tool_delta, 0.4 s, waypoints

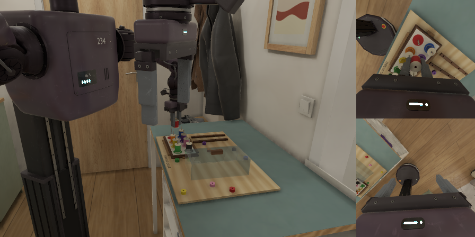R -13 108 368, 0 100 0, -40 0 -92, 110. L -7 438 1155, 0 100 0, 75 0 66, 26. Base. Camera 559, 0 34 94, 100 -1 0

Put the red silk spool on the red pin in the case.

R500500500500500500500 L542507499500500500475 B500500500
